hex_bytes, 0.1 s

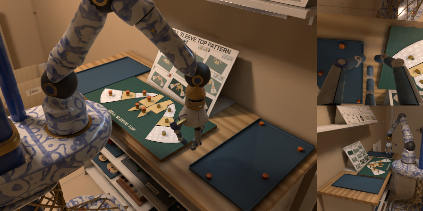R 110 610 702, 0 100 0, -25 0 97, 24, tips 0 -21 147, 17 10 146, -18 10 146. Base. Camera 693, 0 55 83, 100 0 0

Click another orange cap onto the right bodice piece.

7986DF8228017FF817D3E800800800800800800800800800800800800
